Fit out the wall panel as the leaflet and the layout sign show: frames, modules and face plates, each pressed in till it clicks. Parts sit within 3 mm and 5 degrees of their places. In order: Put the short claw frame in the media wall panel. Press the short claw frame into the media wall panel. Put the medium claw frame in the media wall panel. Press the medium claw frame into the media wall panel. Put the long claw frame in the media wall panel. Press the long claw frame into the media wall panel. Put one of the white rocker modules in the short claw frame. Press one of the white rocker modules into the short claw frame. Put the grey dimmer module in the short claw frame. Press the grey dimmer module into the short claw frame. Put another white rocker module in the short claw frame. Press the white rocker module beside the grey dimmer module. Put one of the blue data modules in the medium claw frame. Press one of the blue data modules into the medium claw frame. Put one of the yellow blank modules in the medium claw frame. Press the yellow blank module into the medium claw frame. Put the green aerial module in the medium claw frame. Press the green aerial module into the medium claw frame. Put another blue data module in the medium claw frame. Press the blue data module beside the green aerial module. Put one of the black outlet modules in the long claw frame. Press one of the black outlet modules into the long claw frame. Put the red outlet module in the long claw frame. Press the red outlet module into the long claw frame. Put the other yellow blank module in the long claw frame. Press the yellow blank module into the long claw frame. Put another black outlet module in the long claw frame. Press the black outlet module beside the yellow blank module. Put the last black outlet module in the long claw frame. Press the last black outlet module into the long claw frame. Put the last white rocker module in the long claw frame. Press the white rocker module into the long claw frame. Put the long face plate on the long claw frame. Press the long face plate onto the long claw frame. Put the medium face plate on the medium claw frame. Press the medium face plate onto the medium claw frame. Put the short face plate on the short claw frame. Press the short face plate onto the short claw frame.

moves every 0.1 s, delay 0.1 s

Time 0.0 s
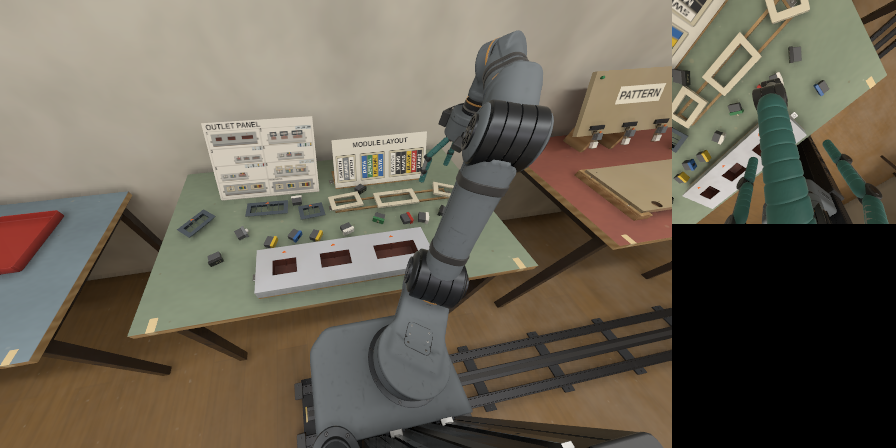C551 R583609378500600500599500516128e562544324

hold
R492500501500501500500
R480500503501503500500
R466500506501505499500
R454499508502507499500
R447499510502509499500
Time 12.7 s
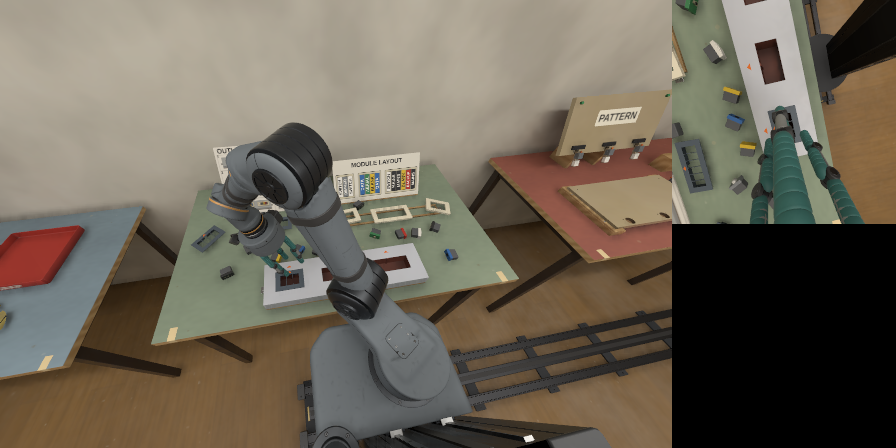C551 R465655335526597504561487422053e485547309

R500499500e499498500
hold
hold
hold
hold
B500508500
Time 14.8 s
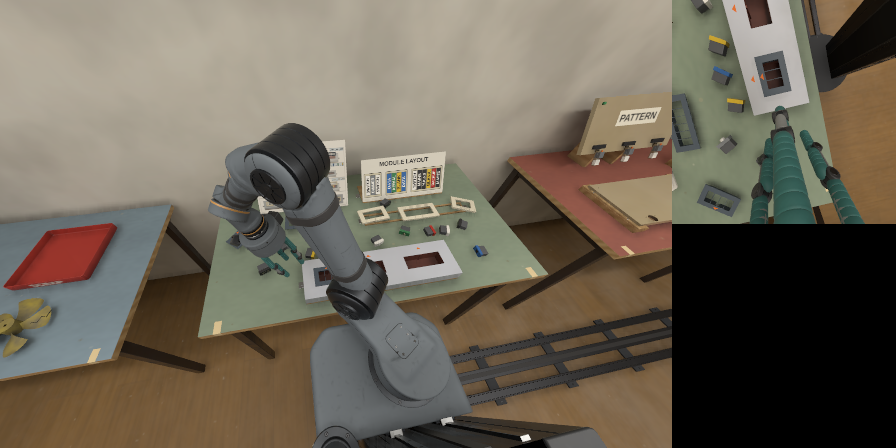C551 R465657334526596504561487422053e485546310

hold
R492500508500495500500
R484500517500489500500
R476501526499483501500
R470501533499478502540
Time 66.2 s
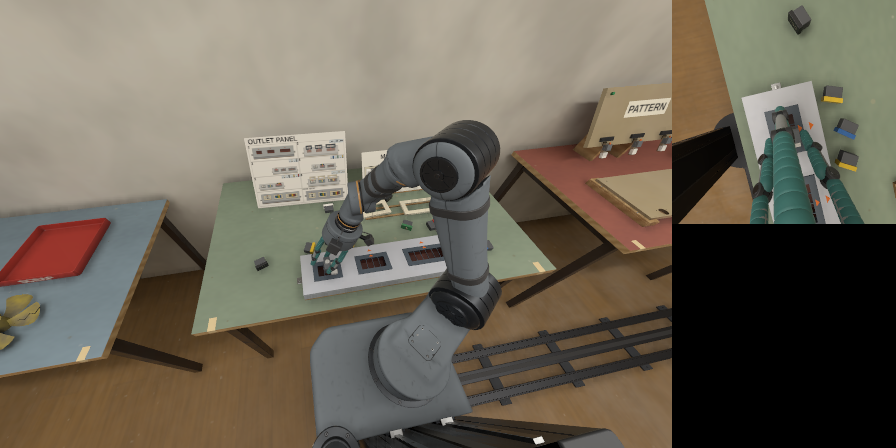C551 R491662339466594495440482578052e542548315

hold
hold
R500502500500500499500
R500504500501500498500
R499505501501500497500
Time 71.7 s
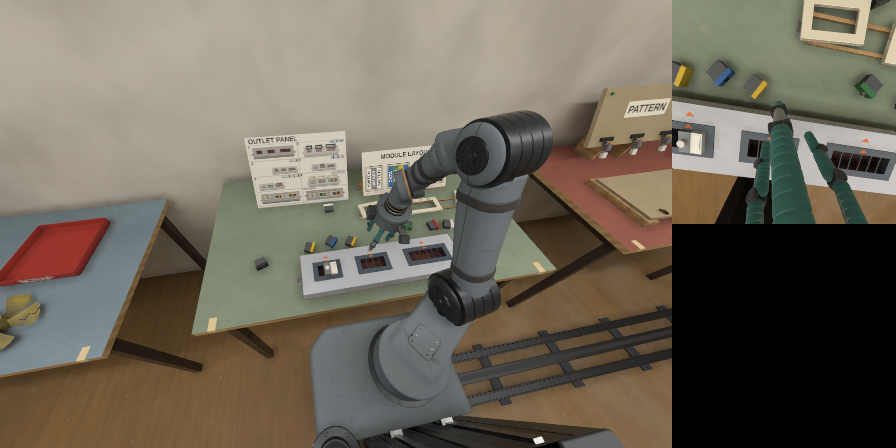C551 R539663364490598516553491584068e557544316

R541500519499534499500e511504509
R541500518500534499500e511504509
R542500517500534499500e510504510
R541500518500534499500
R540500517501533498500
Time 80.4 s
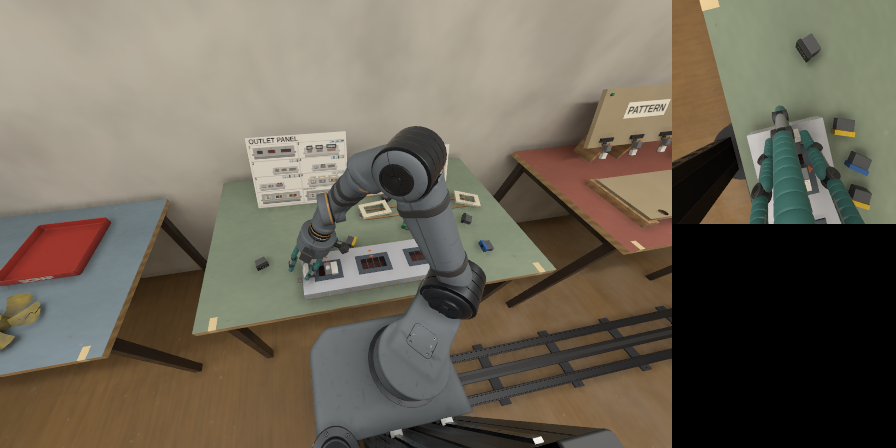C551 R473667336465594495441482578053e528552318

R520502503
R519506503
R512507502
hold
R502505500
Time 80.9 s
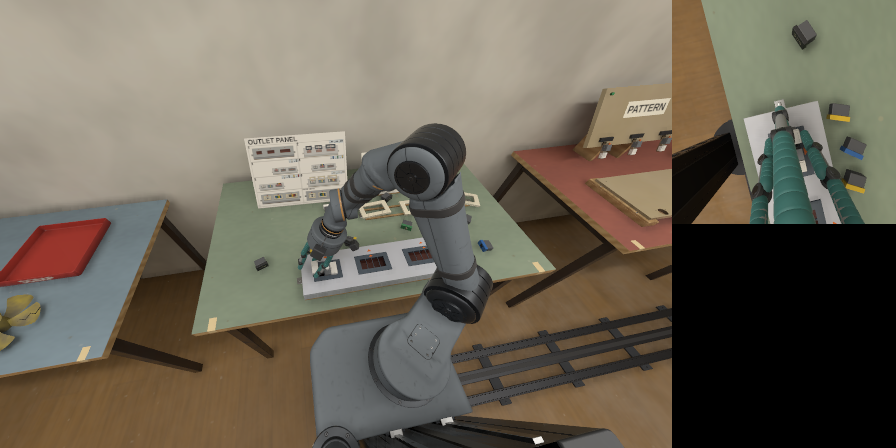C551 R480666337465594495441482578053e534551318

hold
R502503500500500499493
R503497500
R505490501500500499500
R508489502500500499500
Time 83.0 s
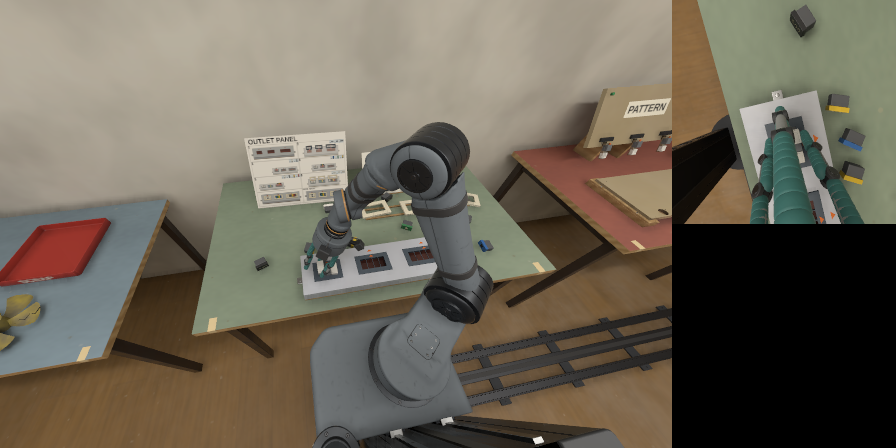C551 R485667338468595496440483578052e535550317

R499506500
R499505500
R499505500
R500504500
hold
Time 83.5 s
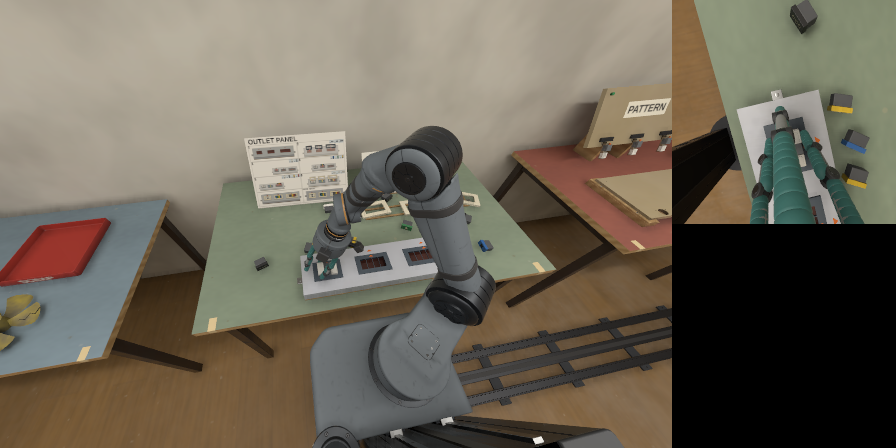C551 R484670338468595496440483578052e533552319

hold
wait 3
R499500499
hold
hold
R499500499499500500510
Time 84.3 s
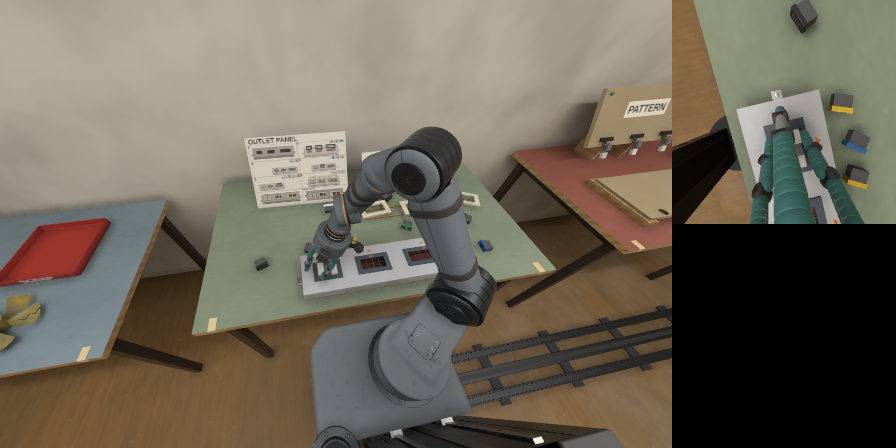C551 R484671338468595496440483578052e533552318

R499500499499500500508
hold
hold
hold
R500497500500500501500
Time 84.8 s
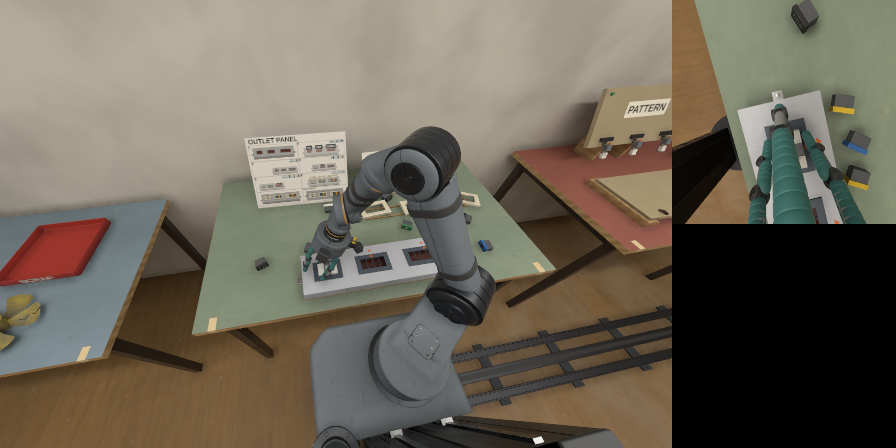C551 R484671338469595496440484578060e533552319

R501491500499500502466
R501490500499500502500
hold
hold
hold
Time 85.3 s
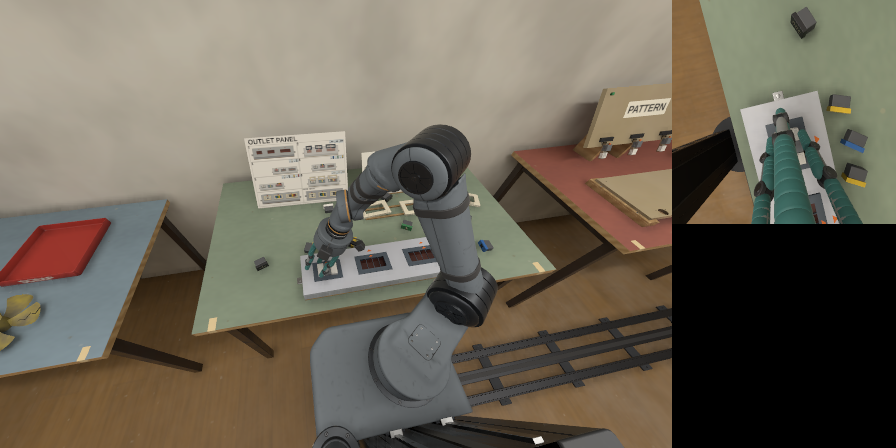C551 R484668338466594495441483579041e536551318

hold
hold
R500503500
R500508500
R499511500
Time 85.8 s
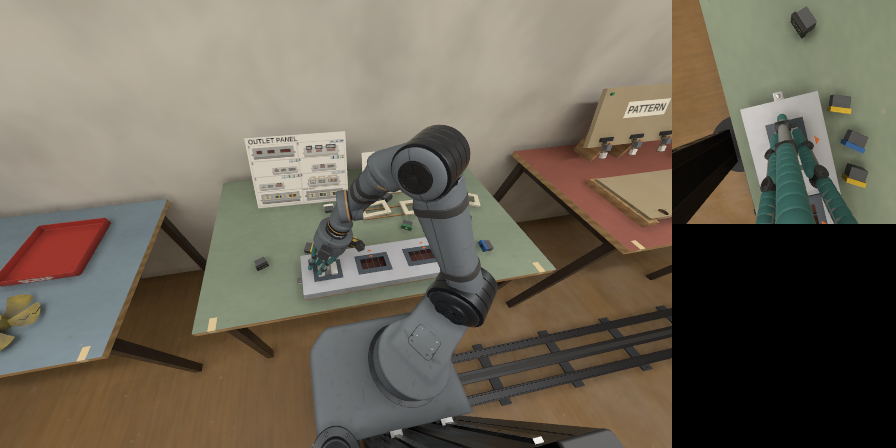C551 R485668338466594495441483579026e535551318

R499512500
R499514500
hold
hold
R498501500
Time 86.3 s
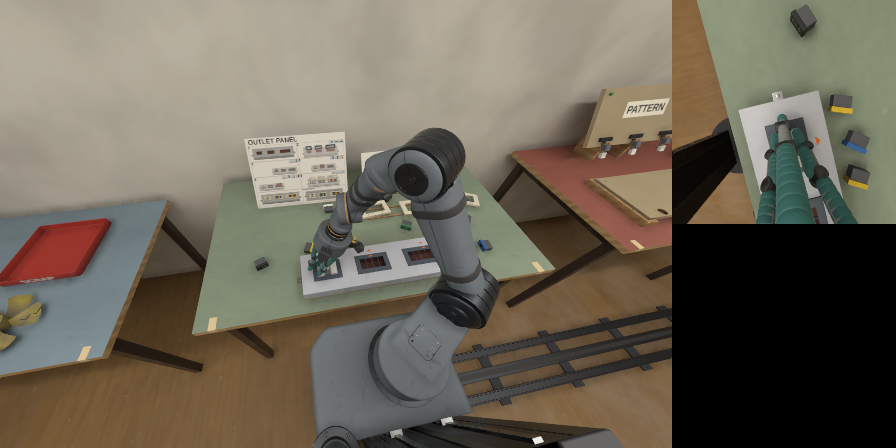C550 R484670339466594496441482579026e534553319

R499490502499501500500
R505481514500506500500
R513479527500513499540
R517489538500518498540
R519498546500522497540
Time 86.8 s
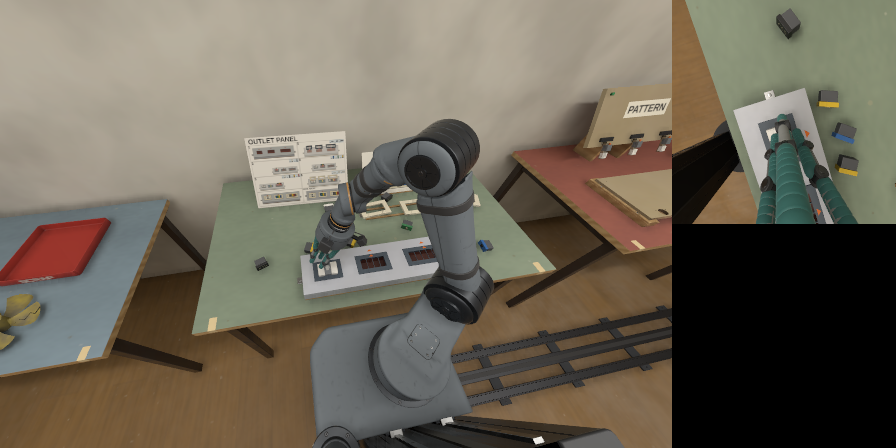C551 R487663344467594498448483584026e538549318

R520501547500523496538
R520502546500523496500
R517509543500522497500
R512517537500519497500
R504520524500512498500
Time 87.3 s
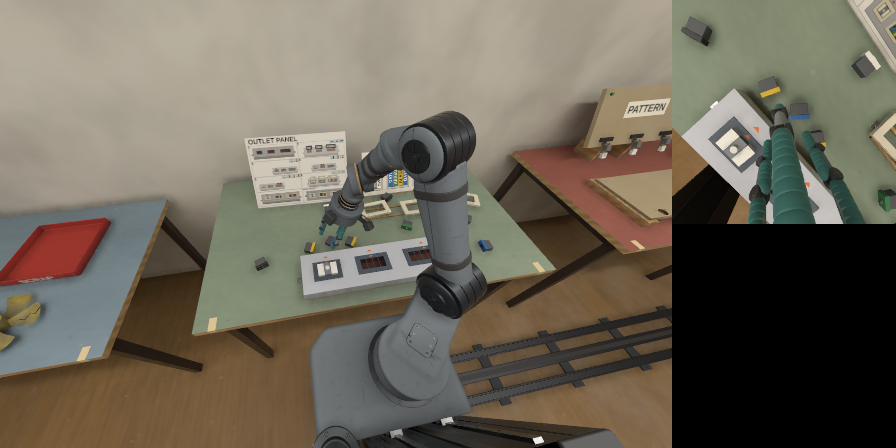C551 R498664368474596509486487598065e539550327

R499519512501507499500
R498512504
hold
hold
hold
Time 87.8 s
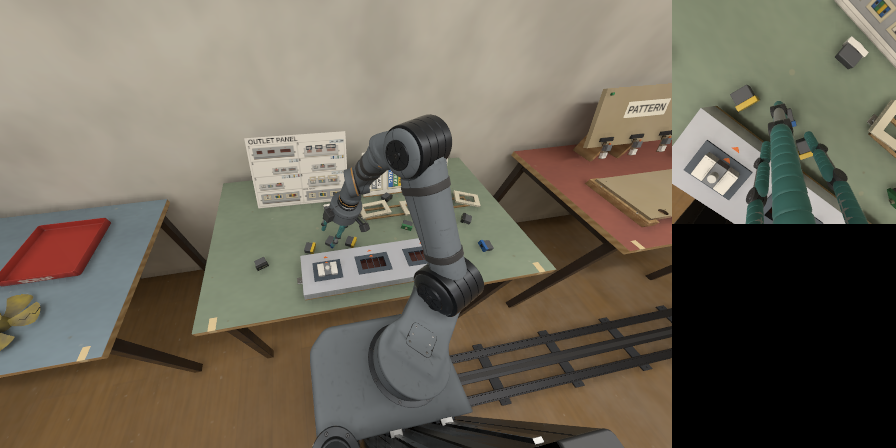C551 R499672375477597512499487599069e535555334

R498511501500501500500
R495522503
R494526503
R495521503
R497512501
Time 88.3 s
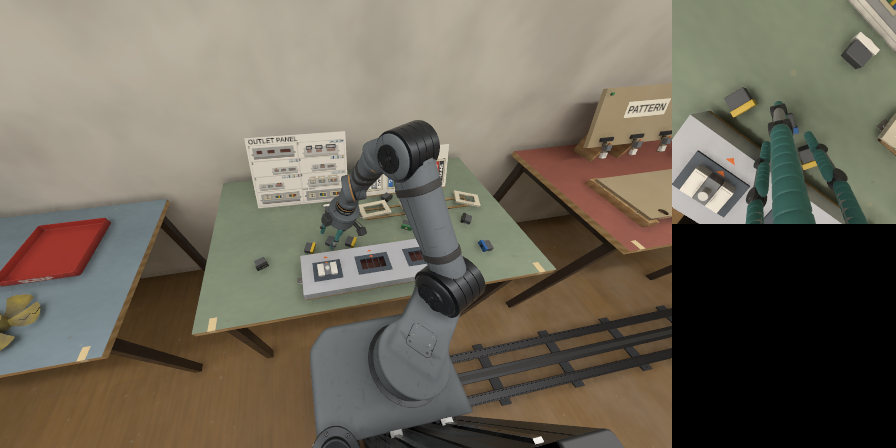C551 R497679376477597512499487599069e532559338

R499504501
hold
R500500500500500500482
hold
hold
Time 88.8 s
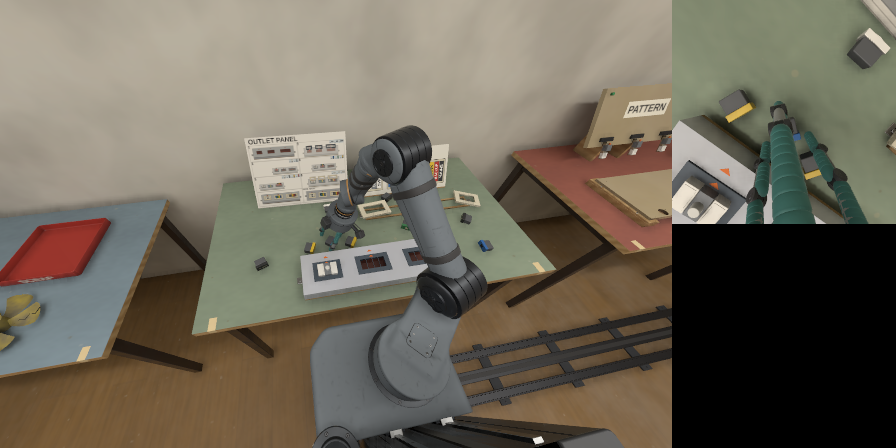C551 R496682376477597512499487599068e531562339

hold
hold
hold
hold
hold
R500489500500503500500
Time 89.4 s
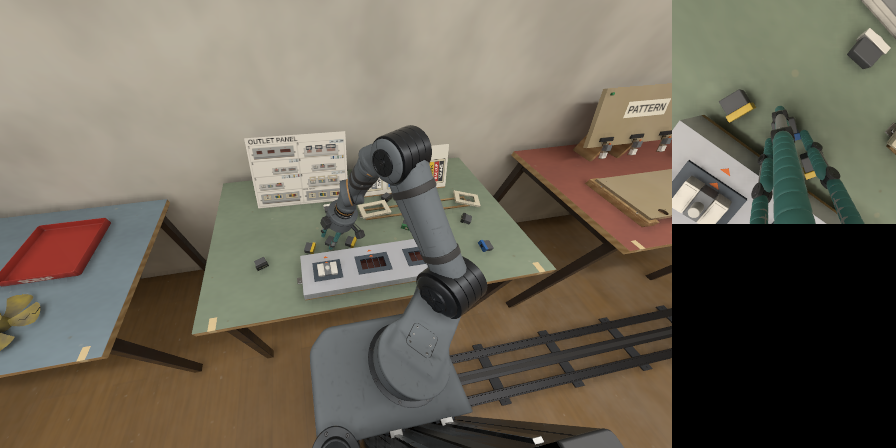C551 R496682376477597512499487599052e531562339

R501478500500508499500
R502474500499519498500
R503475499498529497500e490477487
R505477496497535497500e490479484
R508478493497539497500
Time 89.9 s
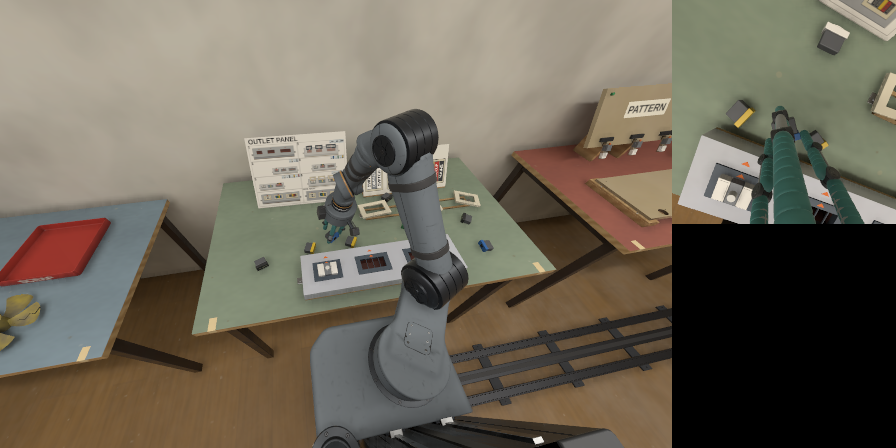C551 R498671376484597517532489594052e529553334

R509482489497540498500
R510486485498541498500
R512490482498541499500
R512493481499541499500
R512496479500541499500
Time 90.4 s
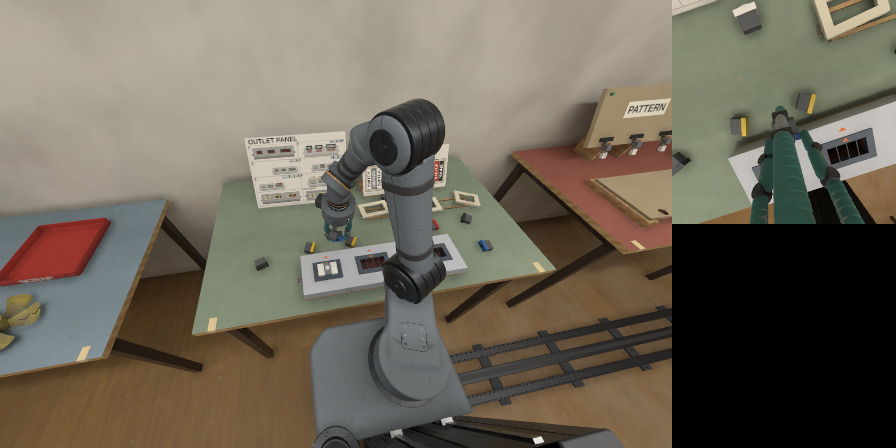C551 R503662368500598518588492547052e526545325

R512498477501541499500
R512499475501541499500e500498490
R511499475501541499500e504501494
R512500474502541498500e504503495
R511501472502539497500e501503496
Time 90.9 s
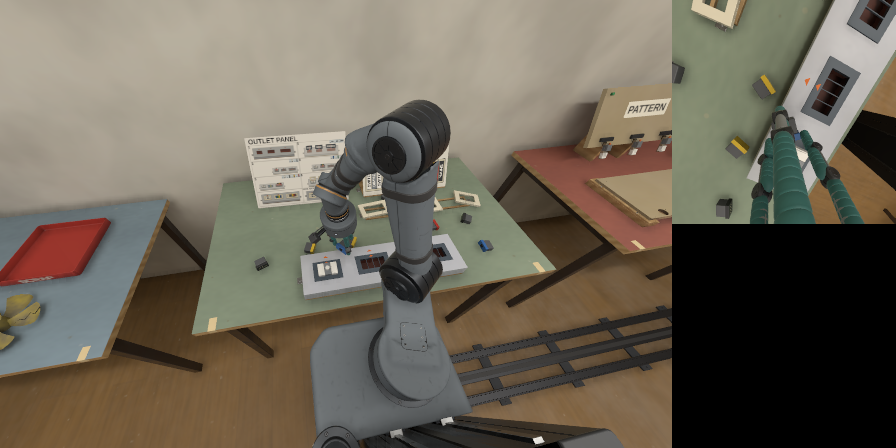C551 R509661355514598514595490472052e525543319

R509505472502537497500e496504499
R507510475501533498500e492505502
R505514484500524498500e490508506
R502514492500515499500
R501509497500507500500
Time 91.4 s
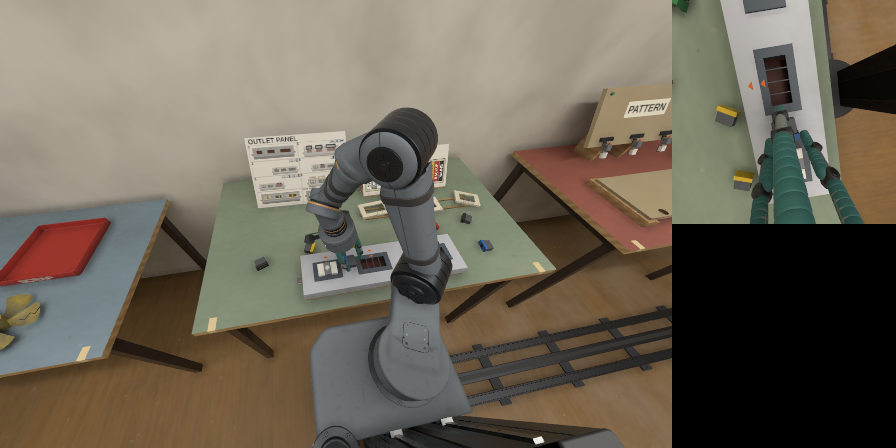C551 R513666342525597505564487424052e523546319

hold
hold
hold
R501507500
R502512500
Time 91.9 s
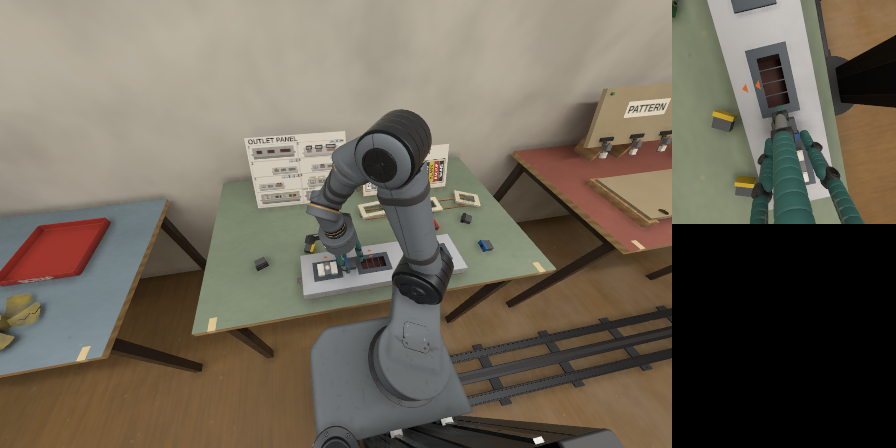C551 R513668342525597505561488422052e521547320

R505509501
R507502502
R509496502500500499500
R510491502500500497500
R513491502500500496500
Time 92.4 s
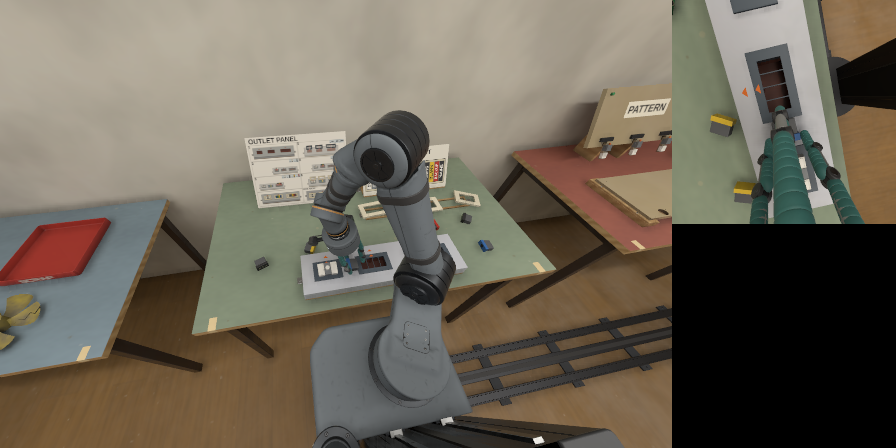C551 R516669343526597504561487422053e521548321

R515492502501500496500
R517495503501500496500
R517498503500500496500
R516501503500500495500
R515504502501500495500e500505502
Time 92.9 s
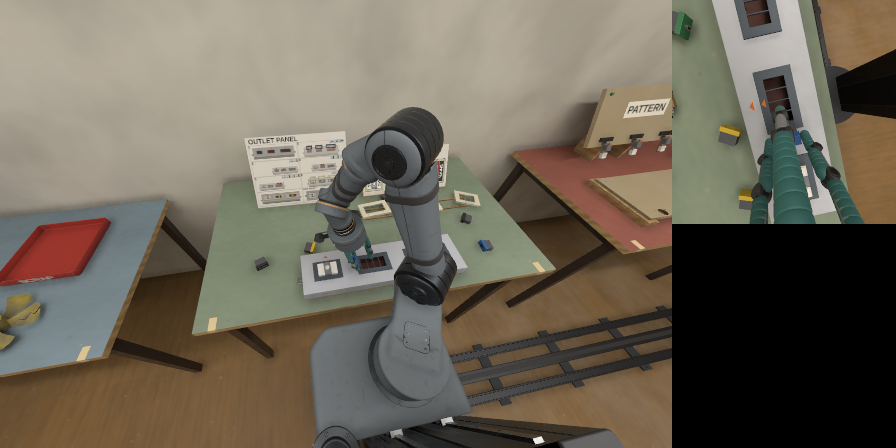C551 R522666344530595505561485422053e525546320

R509504501
hold
hold
R511498502500500499494
R523494504
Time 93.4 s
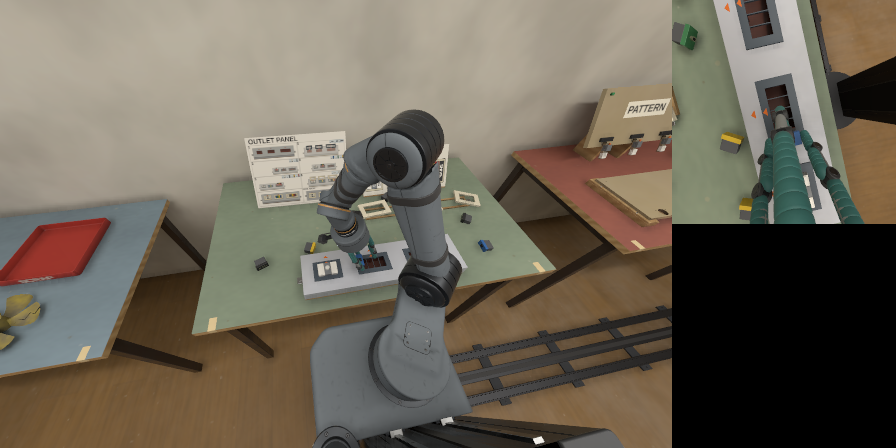C551 R525666344533594506560483422052e526547320

R536494506499500501500e533498495
R542498507e538499494
R537501506500500501500e528502497
R526503505e520503497
R512502503e509502499
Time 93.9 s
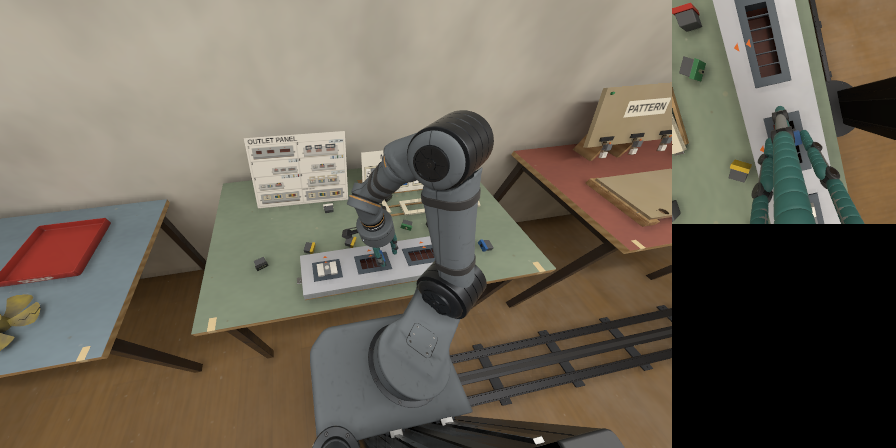C551 R544665347532595505560484422052e540546318

hold
hold
hold
hold
R500500500500500499500
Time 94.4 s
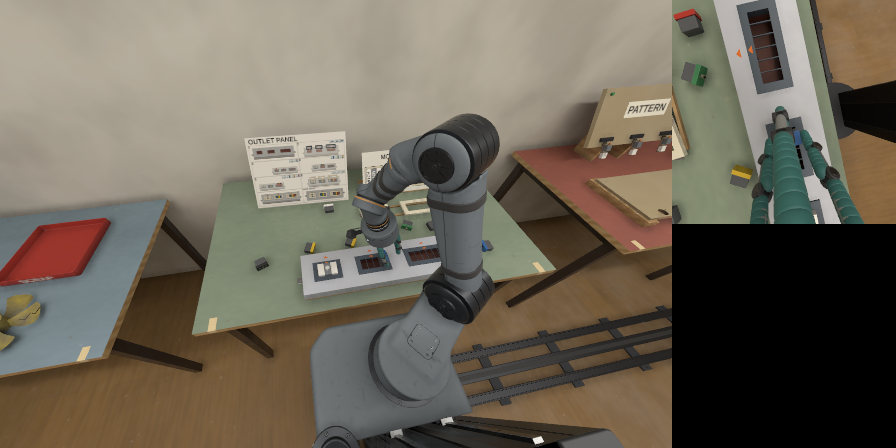C551 R546665347532594505560484422052e543547318

R500501501500501498500
R499503501
R500504500
R500504500
R500505499
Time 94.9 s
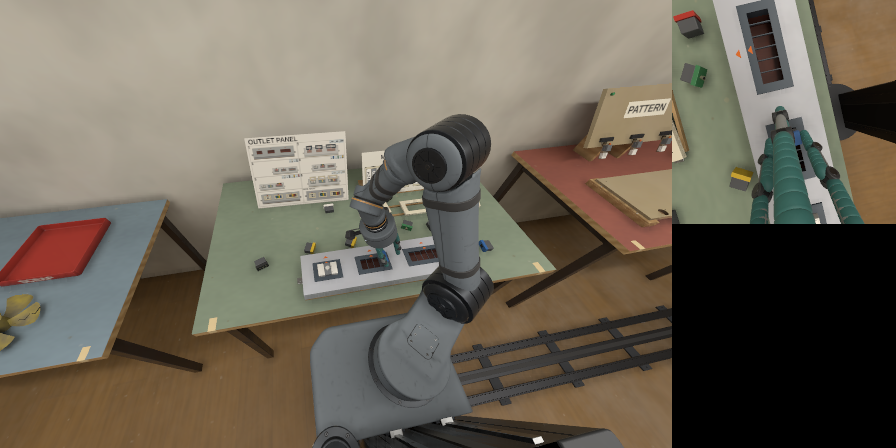C551 R546667347534594505559482421052e541548319

R500506500
R500506500
R500505500
R500505500
R500505500
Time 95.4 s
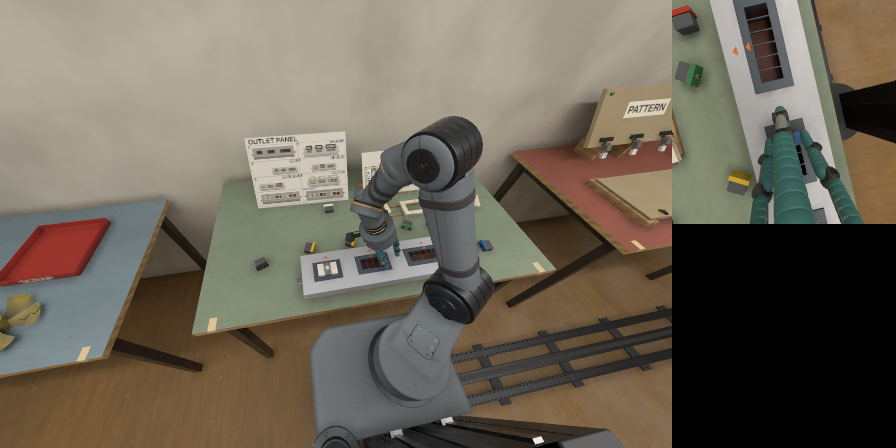C551 R546670347534594505559482421052e540549321

hold
R500501500
hold
hold
R500500500500500500510
R500500500500500500508
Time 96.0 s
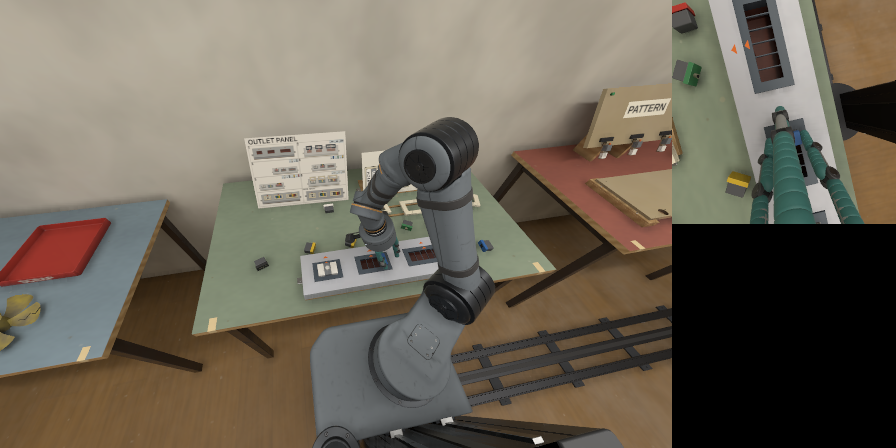C551 R546671347534594505559482421052e539550322

hold
hold
R499497500
R498492500
R498491500500499500466
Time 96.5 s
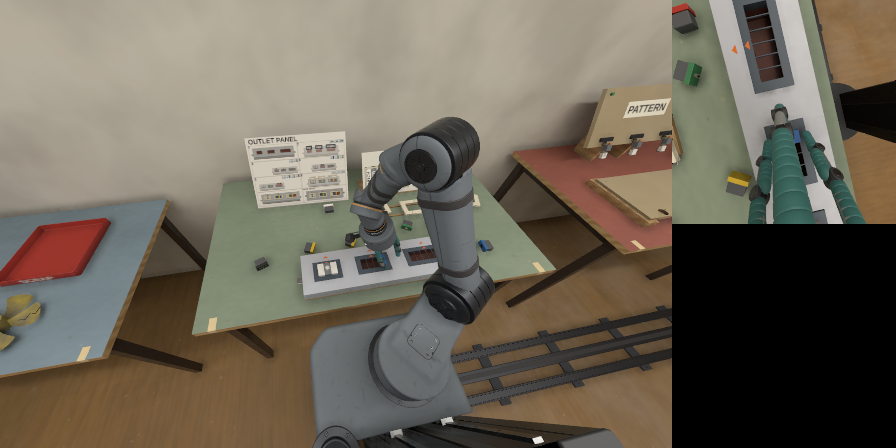C551 R546670347534594505559482421060e539550321

R499495500
hold
hold
hold
hold
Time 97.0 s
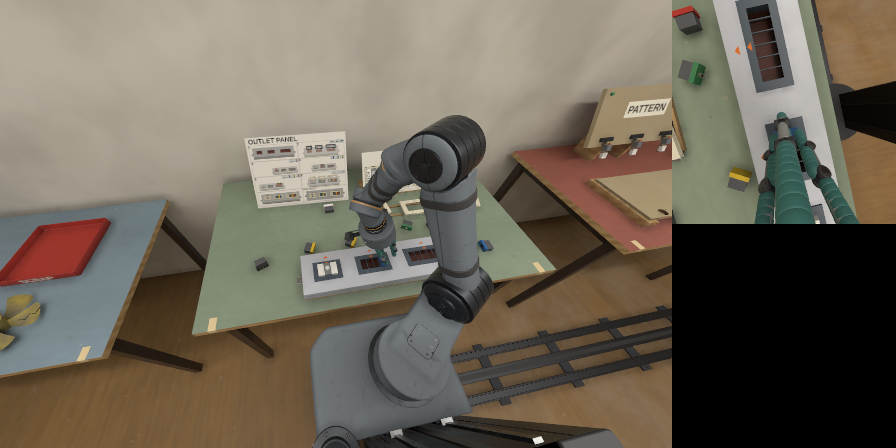C551 R545668347534594505560482422028e540548320

hold
hold
R500503500
R500507499
R501510499
R501511500
